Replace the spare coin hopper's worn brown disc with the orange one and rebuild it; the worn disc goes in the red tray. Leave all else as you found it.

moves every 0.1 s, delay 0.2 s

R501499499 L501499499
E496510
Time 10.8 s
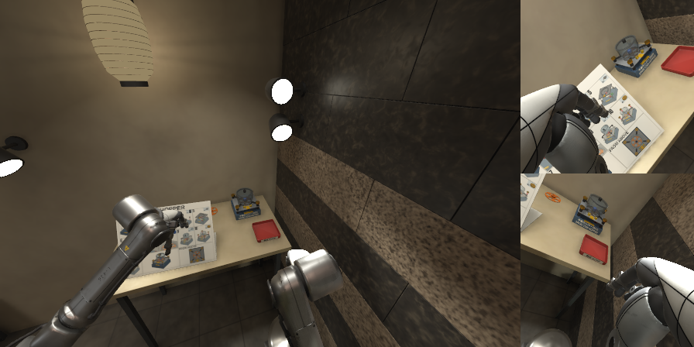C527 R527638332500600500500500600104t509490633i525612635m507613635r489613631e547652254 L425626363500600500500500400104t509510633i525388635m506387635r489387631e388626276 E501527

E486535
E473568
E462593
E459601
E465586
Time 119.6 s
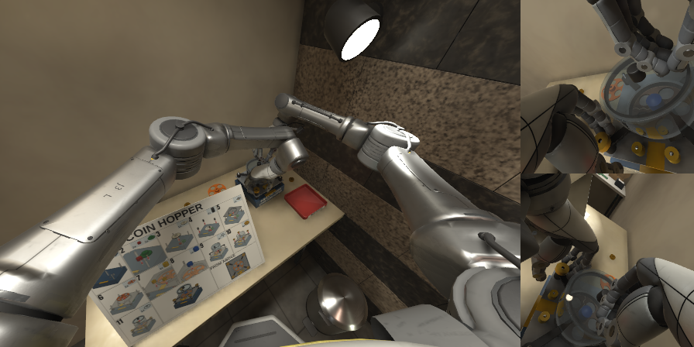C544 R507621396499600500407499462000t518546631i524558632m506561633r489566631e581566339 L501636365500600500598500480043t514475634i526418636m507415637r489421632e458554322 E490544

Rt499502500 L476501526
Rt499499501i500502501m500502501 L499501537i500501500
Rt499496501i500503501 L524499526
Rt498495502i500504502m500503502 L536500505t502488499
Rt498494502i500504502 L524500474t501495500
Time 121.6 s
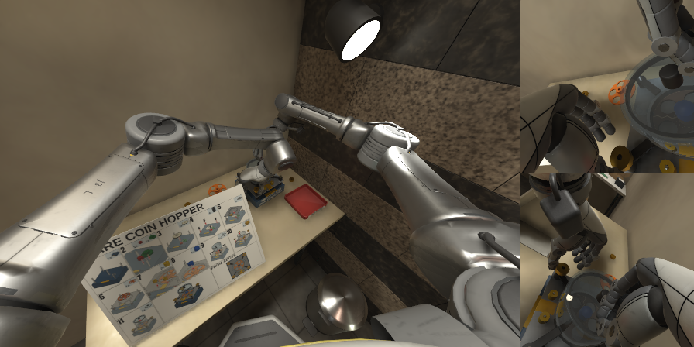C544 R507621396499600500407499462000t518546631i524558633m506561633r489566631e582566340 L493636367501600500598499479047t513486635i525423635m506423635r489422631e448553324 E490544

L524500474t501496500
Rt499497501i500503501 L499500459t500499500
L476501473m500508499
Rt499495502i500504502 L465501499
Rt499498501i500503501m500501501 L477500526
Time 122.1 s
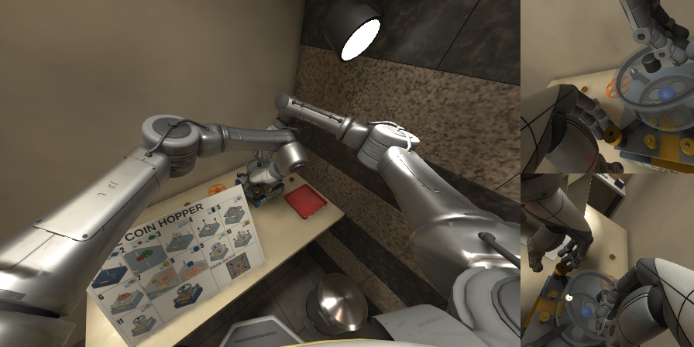C544 R507621396499600500407499463000t518546631i524558633m506562633r489566631e581566340 L500636360500600500598500479040t514475634i525418636m506422635r489422632e455553323 E490544

Rt499503500i500500501m500500501 L499500537
Rt500506498i500498500m500499500 L524500526m500499500
Rt500505498i500498500 L535501503t502489499
Rt499503499i500499500 L523500474t501496500
Rt499499501i500502501m500502501 L502499458t500499500e485500503
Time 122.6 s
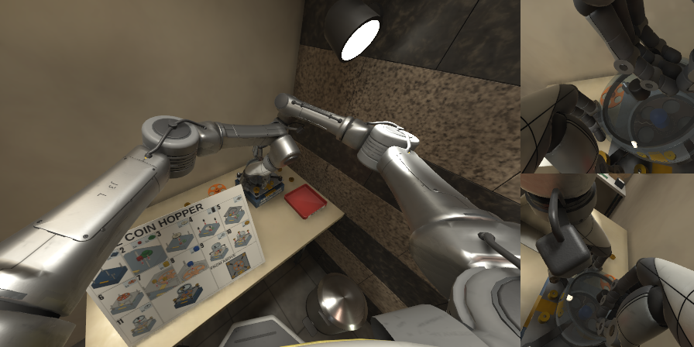C544 R507621396499600500407499462000t518547631i524557632m506560633r489566631e581566339 L501636370500600499598500480038t514476634i525423636m507422635r489422631e458554322 E490544

Rt499498502i500503502 L495500466t500501500m499509498
Rt499497502 L499501484m500504499
Rt499496502 Li499505499m500501500
Rt498495502i500504502m501502502 Li500502499
Rt498493502i501505502m501503502 Li500501500
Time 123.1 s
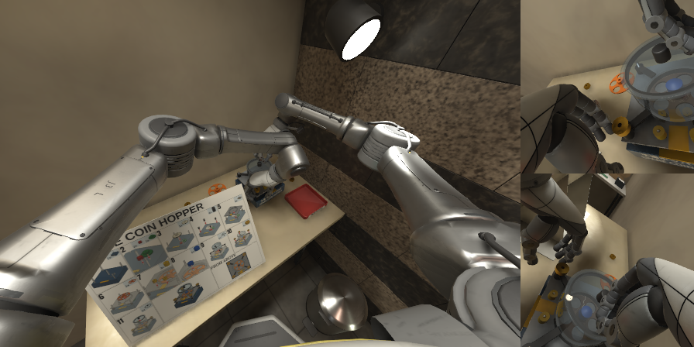C544 R507621396499600500407499462000t518547631i524558633m506561633r489566631e582566340 L501636358500600500598500480037t514476634i525422636m506423635r489422631e454553323 E490544

Rt498492503
hold
Rt498491503i501506503m500504502 L499500501
L485500505
L467500512i501500500
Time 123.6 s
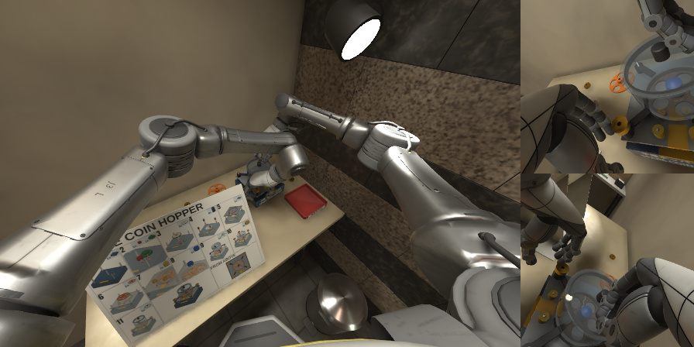C544 R507621396499600500407499462000t518547631i524558633m506561633r489566631e582566340 L501636358500600500598500480037t514476634i524423635m506423635r489422631e454554323 E490544

Rt498491503 L471500525
Ri501507502 L491500537i500499500
L511500531
L518500514t502488499
Rt498493503i500505503 L514499494
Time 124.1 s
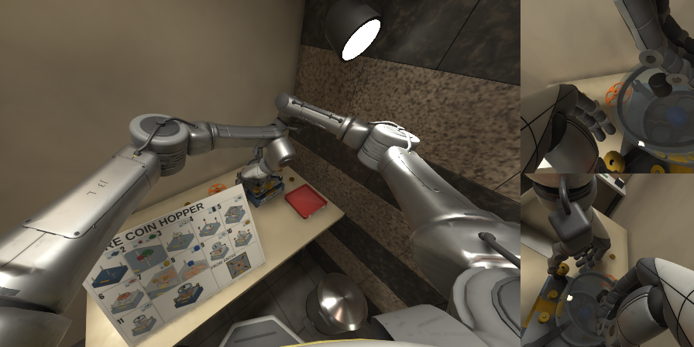C544 R507621396499600501407499463000t518546631i524558633m506561633r489566631e582566340 L494635370501600499598499480047t513486635i525423635m506423635r489422631e450553324 E490544

Rt499497502i500503502m500501502 L504497482t500498500
Rt499501500i500500501m500500501 L497497484
Rt499499501i500502501 L497499493t500501500
Rt499496501i500504501m500502501 Lt500501500
Rt498495502i500505502
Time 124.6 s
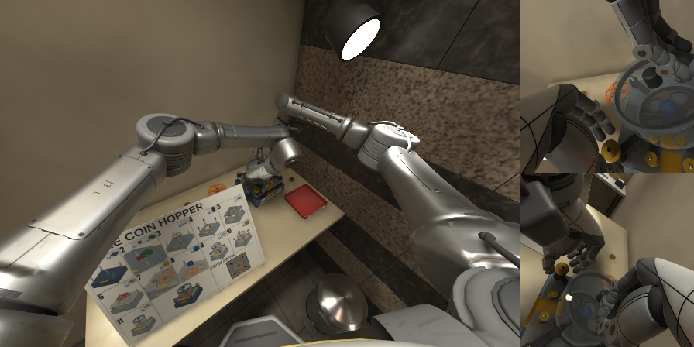C544 R507621396499600501407499462000t518546631i524557633m506561633r489566631e582566340 L497635366500600500598500480037t514475634i525422635m506423635r489422631e453553324 E490544

Rt498494502
Ri501504502
Rt498495502 Lt500498500i500503500m500502500r500503500
Lt501496500i500505500m500505500r500505500
Rt498494502 Li500505500r500505500
Lt501496500i500505500m500505500r500505500
Li500505500m500505500r500505500
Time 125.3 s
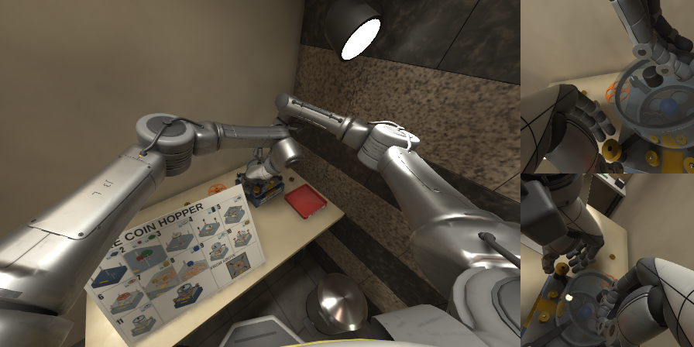C544 R507621396499600500407499462000t518546631i524558633m506562633r489566631e582566340 L497635366500600500598500480034t514474634i525425635m506424635r489424631e453553323 E490544

Rt498495502 Lt500497500i500505500m500505500r500505500
Rt499497502i500503502 Lt500497500i500505500m500505500r500505500
Rt499498501m500501501 Lt501497500i500505500m500505500r500505500
Rt499497501 Lt500501500i500501500m500505500r500505500
Rt499495502i501504502m500502502 Lt500493499i499504499m500502499r500505500
